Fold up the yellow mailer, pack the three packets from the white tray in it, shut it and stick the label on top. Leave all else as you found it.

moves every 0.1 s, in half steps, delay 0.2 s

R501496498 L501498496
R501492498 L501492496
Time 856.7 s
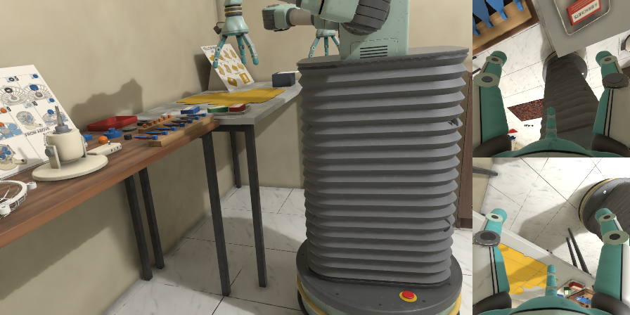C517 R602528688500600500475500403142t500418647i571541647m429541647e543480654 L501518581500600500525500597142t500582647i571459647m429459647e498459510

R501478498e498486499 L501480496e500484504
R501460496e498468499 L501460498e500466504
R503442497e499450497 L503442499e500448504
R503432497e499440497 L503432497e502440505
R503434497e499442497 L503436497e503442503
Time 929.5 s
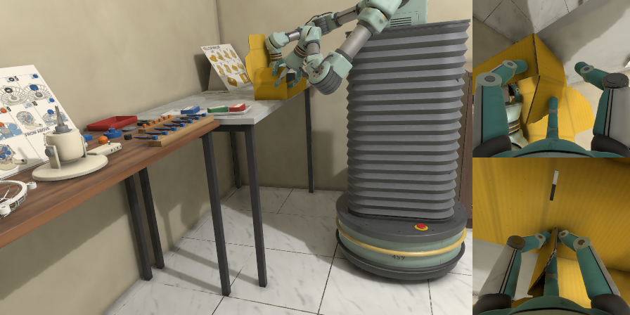C517 R551565729506600507431509428000t500491645i506503644m496503645e612493750 L546547667449573544453519414084t500550647i546476647m457480647e577540581

L492504527475538488500i495497500m499489500
L489506534462548477500i495497500m500490500
L489512534455544466500
L489516530448532457500i495498500
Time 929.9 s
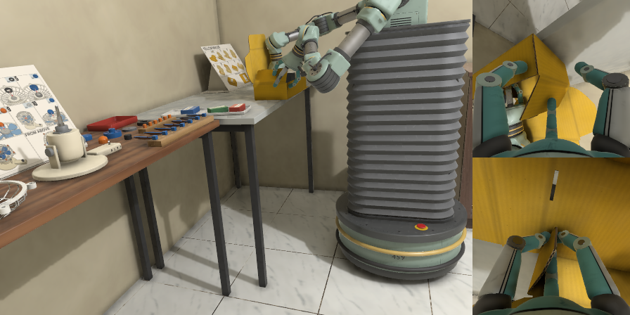C517 R551565729506600507431509428000t500491645i506503644m496503645e612493750 L545548669456579544443514419086t500550647i544475647m455473647e571534583

L489520524445518453500i496499500m501498500
L490522515441504454500m502499500
L496524505438496459500i496501500m503500500
L515518489446502479500i497501500m503501500
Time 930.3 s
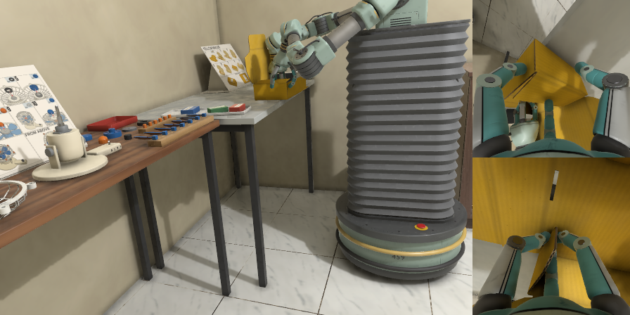C517 R551565729506600507431509428000t500491645i506503644m497503645e612493750 L544551673483595525432507427088t500550647i543473646m456468646e560519596

L531508475458518499500m503502500
L527502474476540506500i500502501e496488509
L507498481489556502500i502501501m504504501
L486502491497568492500i503501500m504505501
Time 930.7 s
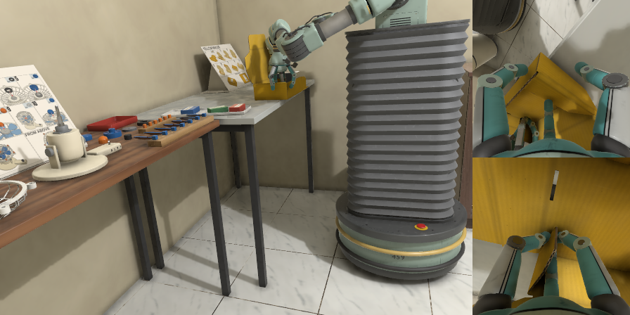C517 R551565729505600507432509428000t500491645i506503644m497503644e612493750 L547553671493600497429493430086t500550647i540474646m456468646e556509604

L475504497501574487500m504506501e508518497
L470504499503576486500m504506500e507516498
L465504502504572489500m504506500
L460508508504554495500
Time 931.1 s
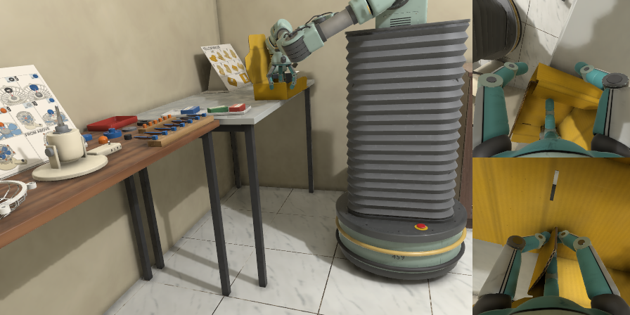C517 R551565729506600507432509428000t500491645i506503644m497503644e612493750 L545553669495600498408495461085t500550647i543475647m456472647e557512603

L452514518503532503500m504505500
L448518525503516508500m504505499
L448524525505508510500
L460530515
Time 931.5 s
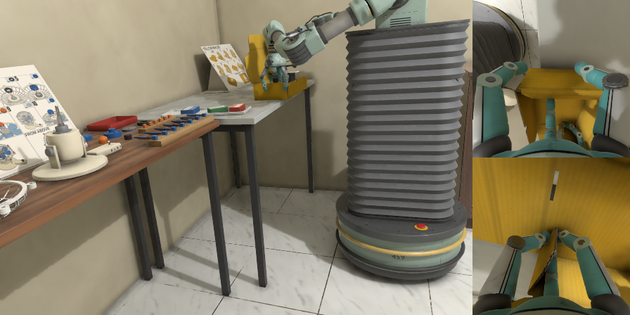C517 R551565729506600507432509428000t500491645i506503644m497503645e612493750 L539555671498600501401498489084t500550647i543475647m458474647e559515606

L472538500502502507500m501504500
L486542492m500504500
L490538488m500503501
L491528484m500502501
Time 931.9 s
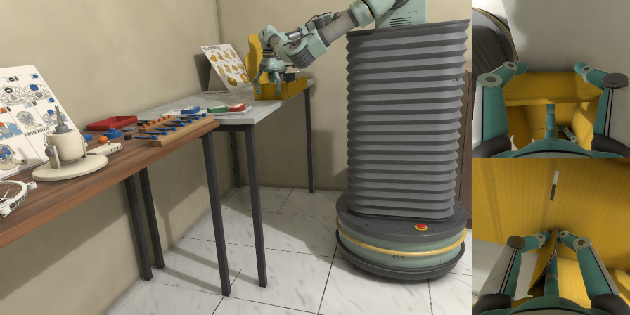C517 R551565729506600507432509428000t500491645i506503644m497503644e612493750 L533560673494600503400494492083t500550647i543475647m459477646e562519608

L489514479m500500501e506514489
L489504479
L491498479m501500500
L492496482m502500500
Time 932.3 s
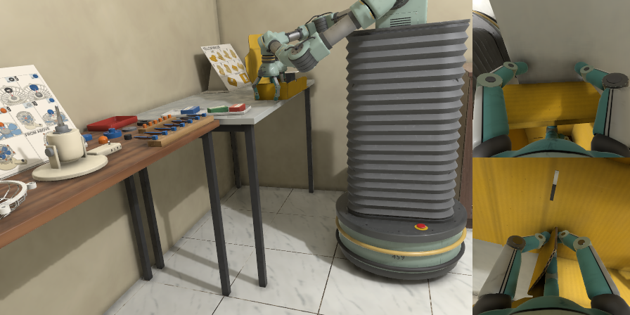C517 R551565729506600507432509428000t500491645i506503644m497503644e612493750 L531564671493600503401494492084t500550647i543475647m456477647e563521606

L492494482
L492492482m504500500
L492490482m506501499
L492488482m508502499
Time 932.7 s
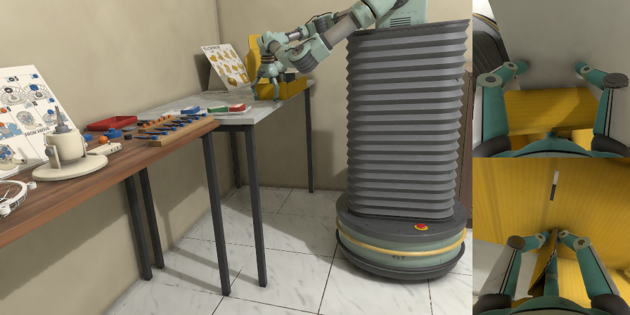C517 R551565729506600507432509428000t500491645i506503644m497503644e612493750 L530564668493600503401494492087t500550647i543475647m452475647e563522604

L491488484m510503499
L492494486m512504499
L495500492m514505499
L496506494m515506499
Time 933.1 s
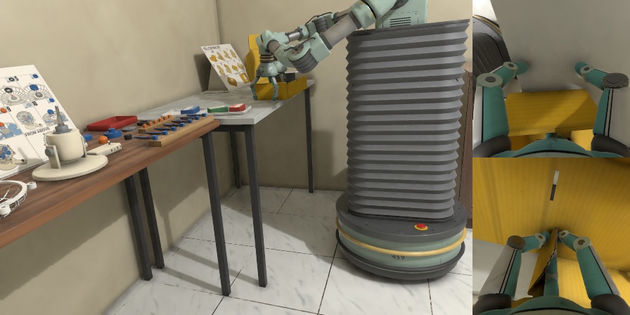C517 R551565729506600507432509428000t500491645i506503644m497503644e612492750 L529563666493600503401493492089t500550647i543475647m450472647e562521602

L498510495m515507499
Lm516507499
Lm516507499
Lm516507499
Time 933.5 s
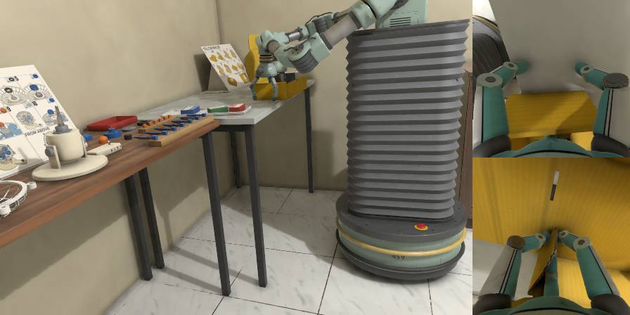C517 R551565729506600507432509428000t500491645i506503644m497503645e612493750 L529564665493600504401494492088t500550647i543475647m452473646e562522602

Lm516508499
Lm517508499
Lm518508499
L498500499
L503492510m518508499
L506474517
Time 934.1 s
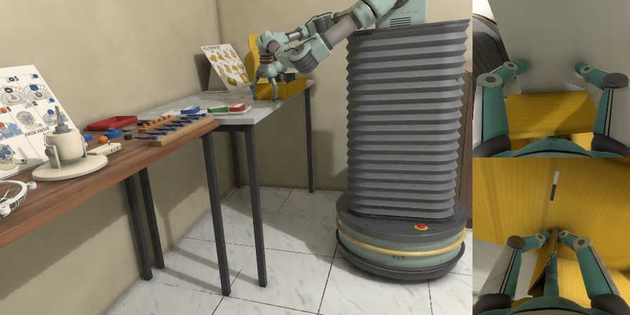C517 R551565729506600507432509428000t500491645i506503644m497503645e612493750 L529564666494600504401494492086t500550647i543475647m455474646e562522602

L506452517m516507498
L505422515m513506498
L502396507m509505498
L504398501511508498500m505504499e470450489
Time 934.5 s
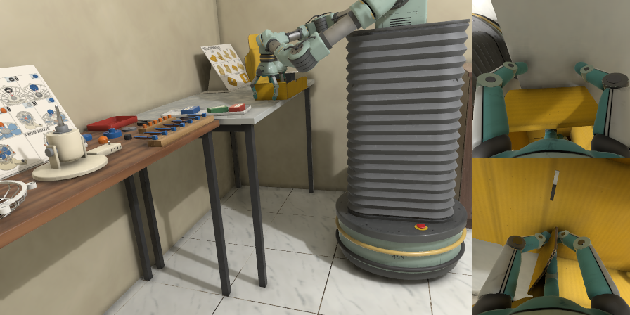C517 R551565729506600507432509428000t500491645i506503644m497503644e612493750 L530560668493600503401494492079t500550647i543475647m464477646e560518604

L511426500530524494500m502503499
L518464498549540491500m501502499
L523488500562550489500m496498500
L523498502568552490500m493497501
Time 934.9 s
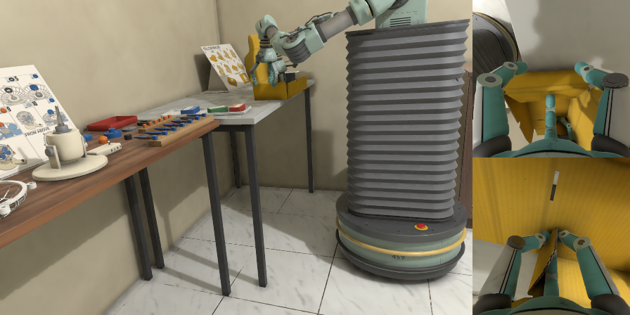C517 R551565729506600507432509428000t500491645i506503644m497503644e612493750 L531546669495599512400495498076t500550647i543475647m468481645e558515600

L523502502571552488500m492496501e561592470
L522504504571554488500m493496501
L524506505571554488500m495497501
L524516509566550491500m497498500
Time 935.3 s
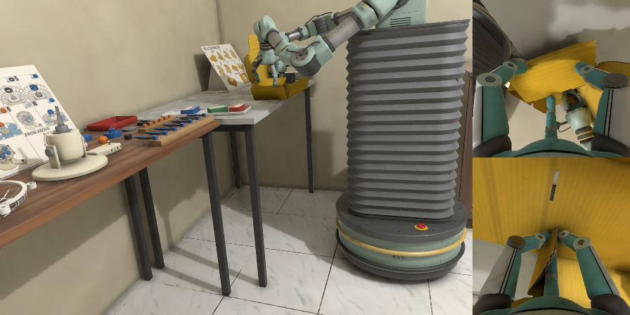C517 R551565729506600507431509428000t500491645i506503644m497503645e612493750 L535545670510588547404497526082t500550647i544475646m461477646e566529593

L524528516555540491500
L517526513541528494500
L512534509
L508540507t500498500
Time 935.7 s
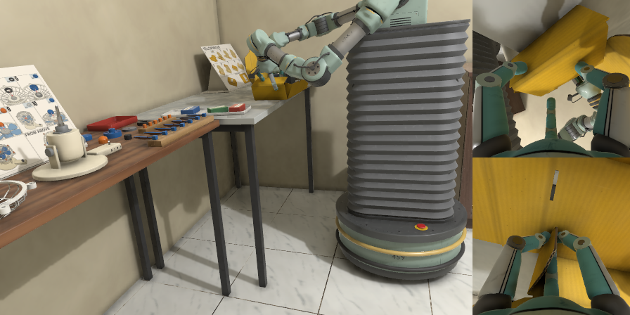C517 R551565729506600507431509428000t500491645i506503644m497503644e612493750 L539546672530566569413488549085t500551647i544475646m457475647e573536594

L505544504t500496500e519516518
L502548501t500495500
L500544500t500494500
L499542497t500493500
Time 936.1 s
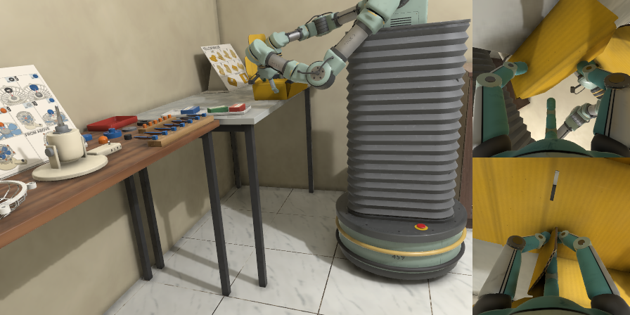C517 R551565729506600507432509428000t500491645i506503644m496503645e612493750 L540549673533559574416482551087t500554646i544475647m457475646e577540596

L500548496t500493500
L500548494t500492500
Lt500491500
L499542491
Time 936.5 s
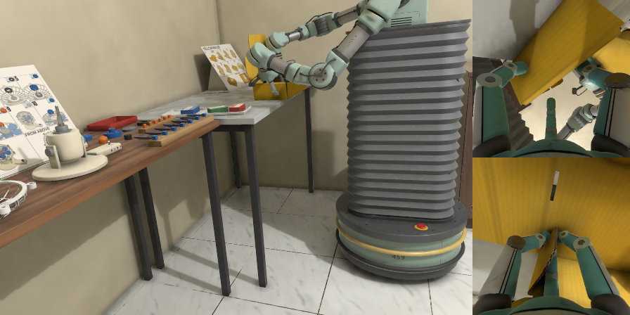C517 R551565729506600507432509428000t500491645i506503644m496503645e611493749 L540551674532558575417479552087t500554646i544475647m457475646e578541597

Lt500490500
Lt500489501
hold
Lt500488500
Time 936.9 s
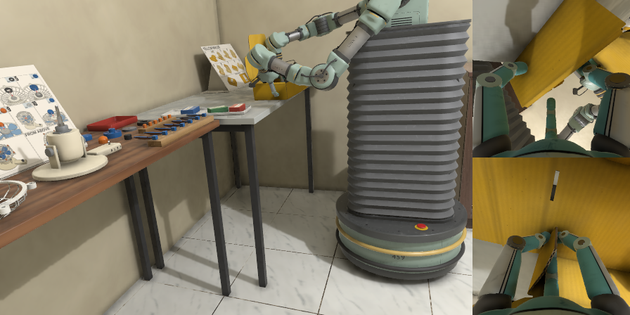C517 R551565729506600507432509428000t500491645i506503644m496503645e611493749 L540551674531558575417477552087t500554646i544475647m457475646e579541597

Lt500487500
L498538493
R512532496497500492500 L500526494t500486500
R514532497496500494500 L500512494t500491501i505498500m495497500
R514532497493500495500 L501498492t500497501i510495500m491495500
R514532497493502497500 L499484487t500499501i508495500
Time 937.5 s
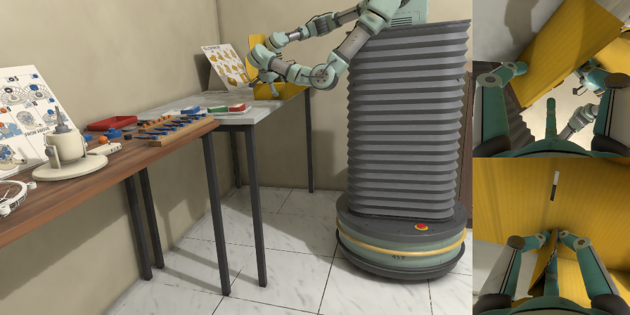C517 R551565729505600506432508427000t500491645i506503644m496503645e612493750 L540551674531558575417478551087t500553647i544474647m457475646e578541597

R514532497492502499500 L495468474t500500501i504497500
R514532497492502499500 L490452464t500501500
L493444457485498499500t500503500
L497450452477496504500t500505499
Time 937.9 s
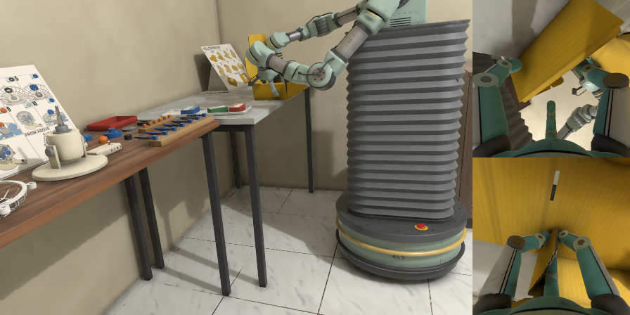C517 R551565729503600504432505427000t500491645i506503644m497503644e614493752 L539548671533561572416484551099t500553648i552470647m449470647e574538593

L510464452461494513500t500505499e460458453
L520476454448492519500t500504499e457448456
L525486456438490523500
L527490457432488526500
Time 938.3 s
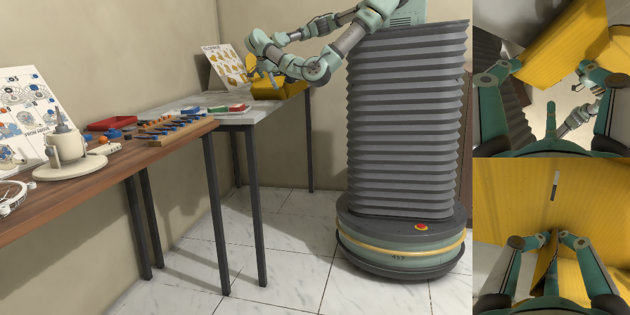C517 R551565729503600503432504427000t500491645i506503644m497503644e614493752 L539541663529571564415489551103t500559647i552470647m448470646e568531584

L530492456432486526500
L530492456432486526500
L530492456432486526500
L526492459436488523500
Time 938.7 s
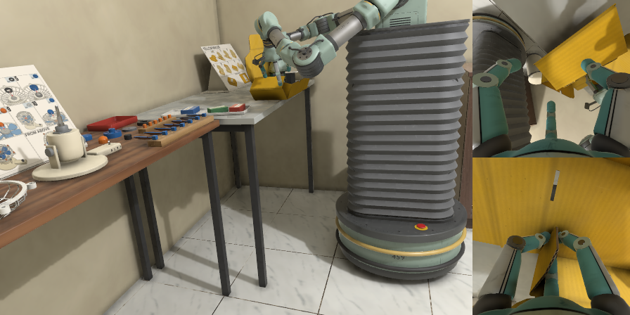C517 R551565729503600503432504427000t500491645i506503644m497503644e614493752 L543540655513593534413495548104t500560647i552470647m448470646e559517578

L518494470453492516500
L509498482473494509500
hold
hold
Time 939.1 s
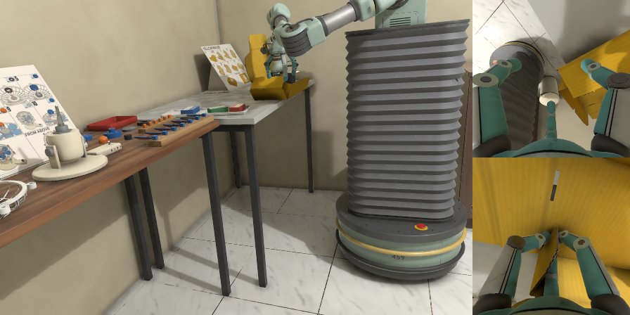C517 R551565729503600503432504427000t500491645i506503644m497503644e614493752 L547539648500600503410499544104t500560647i552470647m448470646e551501580

hold
hold
L501516503499502497500e508524507
L501536503498502495500
L501554503496500494500
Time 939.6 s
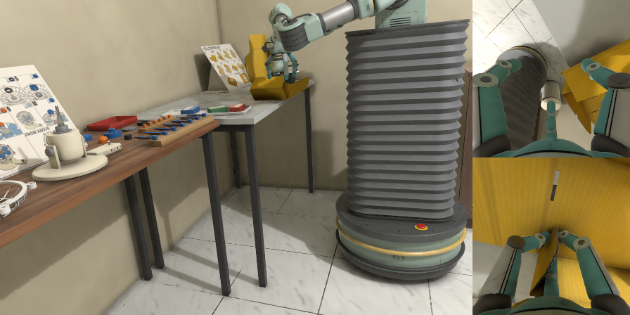C517 R551565729503600503432504427000t500491645i506503644m497503644e614493752 L547540647499600500410499543104t500560647i552470647m448470646e551501580

L501558503496500494500
L501558503498500495500
L502554507498500493500
L501536520497500492500
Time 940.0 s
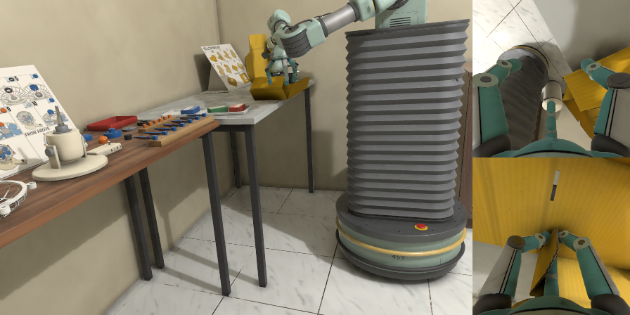C517 R551565729503600503432504427000t500491645i506503644m497503644e614493752 L547548648503600498410503543104t500560647i552470647m448470646e554509582

L500514534
L498498544498500499500
L494492549502500505500e503506548
L494492549505500508500
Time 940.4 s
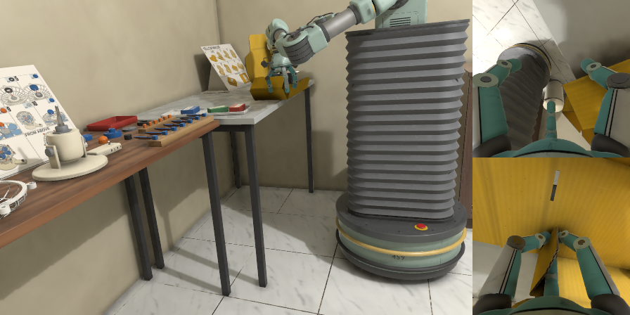C517 R551565729503600503432504427000t500491645i506503644m497503644e614493752 L547554651507600497410507543104t500560647i552470647m448470646e555511587

L492494550506500513500e506508541
L494494549506500513500e501498537
L497494548507500515500m499501500e502498533
L503492542510500523500
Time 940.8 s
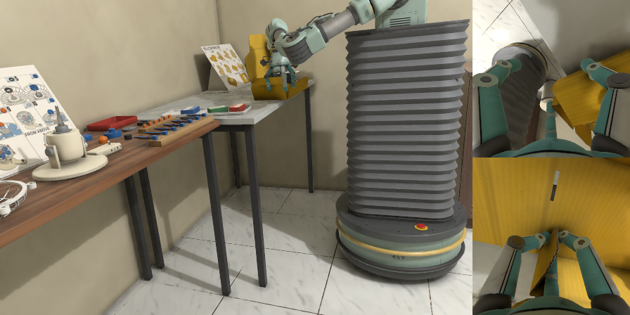C517 R551565729503600503432504427000t500491645i506503644m497503644e614493752 L546553659502600499410502543104t500560647i552470647m449469646e556512593

L512490537516500532500m498502500
L516490525518500537500t500501500
L516490519519500535500
L515496512512500524500
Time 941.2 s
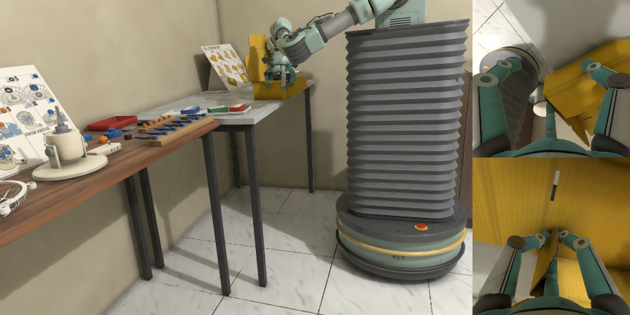C517 R551565729502600503432504427000t500491645i506503644m497503644e614493752 L546552665488599505411487543104t500560647i552470647m449469646e557514595

L512502513m498503501
L512510513501502503500
L511514515499502497500m498504500
L513518518498504495500
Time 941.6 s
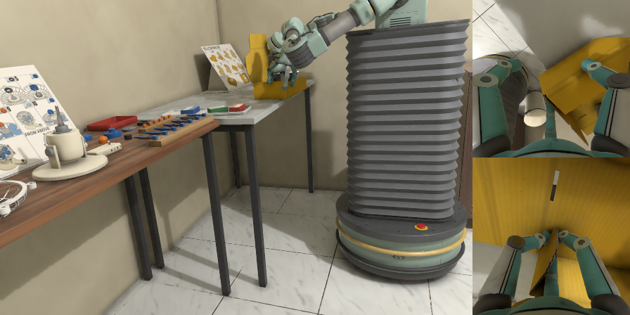C517 R551565729502600503432503427000t500491645i506503644m497503644e614493752 L547551667475596511413473541106t500561647i552470647m448468647e558517594

L513518518m498505500
L513518518498506495500m498505500
Lt500497501
L511514515497508492500t500496501
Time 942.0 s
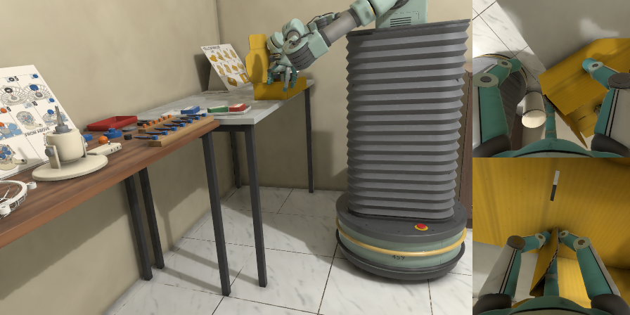C517 R551565729503600503431504427000t500491645i506503644m496503644e614493752 L547553667475596511412473539107t500563646i552470647m448468646e559518595

Lt500495501m498506500
hold
Lt500494502
Lt500493502m497506501
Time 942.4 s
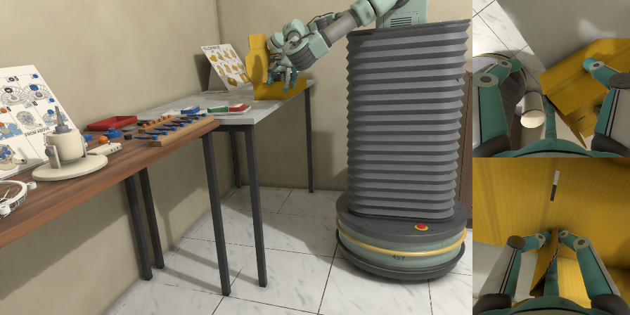C517 R551565729503600503431504427000t500491645i506503644m496503644e614494752 L547553667475596512412473538107t500563646i552470647m448469646e559518595

hold
Lt500492501m497507501
L510510512
L507504509496508494500t500494501i499501500m499505500
L506496507497508497500t500492500i494504500m505506500
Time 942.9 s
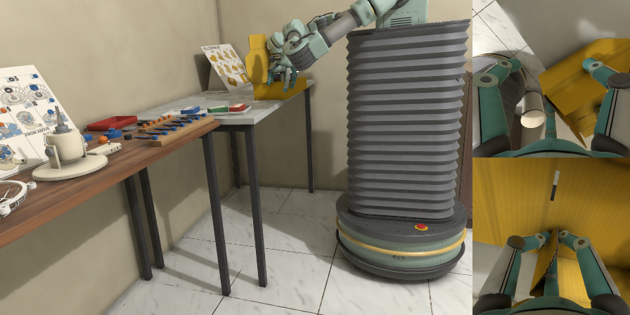C517 R551565729503600503431504427000t500491645i506503644m496503644e614494752 L547553667475596512412472538107t500563647i552470647m448468647e559518595

L505490504498508499500t500489500i489507500m510508500
L505486504499508502500t500488500i488507500m513509500
L506486507t500491500i496502500m509508500
L507488509501506503500t500494500i502499500m505507500
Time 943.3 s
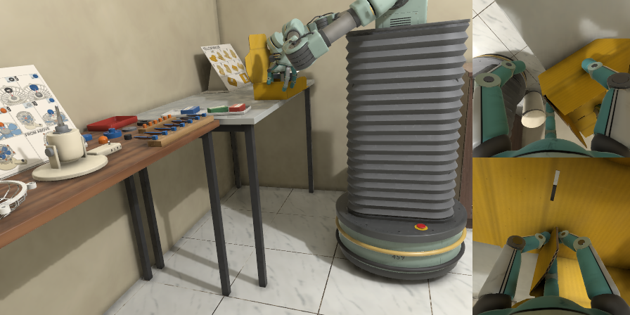C517 R551565729503600503431504427000t500491645i506503644m497503644e615493752 L547552667475596512412472539096t500560646i543476647m450468647e558517594

L510490512t500497500i506497500m502505500e504506512
L510494514t500498500i506497500m501505500
L511498515500506500500t500499500i505497500m500504500
L510504514m499504500
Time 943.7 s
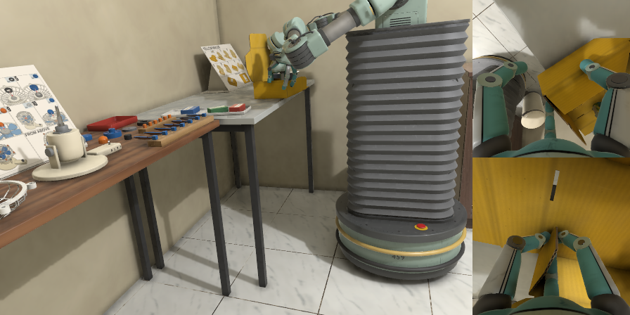C517 R551565729502600502431503427000t500491645i506503644m497503644e615493753 L547551667473596512413470539097t500559646i546474647m451468647e558517595

L510512514499506497500i503498500
L510518512497506492500t500500501m499504500
Rm531481469 L512524513495508490500
L512520513495508490500m498503500
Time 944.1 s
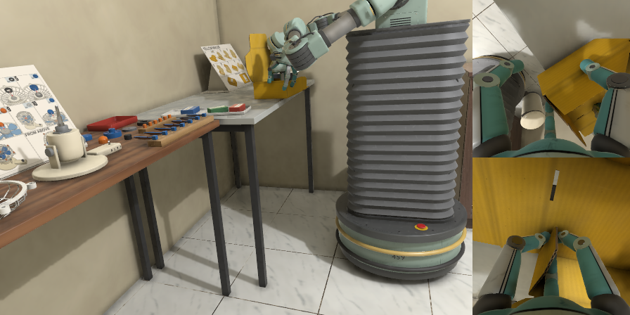C517 R551565729503600503431504427000t500491645i506503644m496503644e615493752 L547552667473596512412471539101t500559647i550472647m451468646e559518595

L514518514t500499500
Li501499500
hold
hold
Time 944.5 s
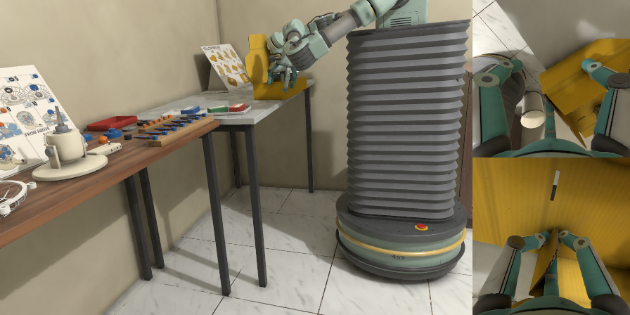C517 R551565729503600503431504427000t500491645i506503644m496503644e614494752 L547553667475596511412472538103t500562646i550471647m451468646e559519595

L507506509
L504500506
L501494503498512495500
L502490501498510499500
L504486501501508503500
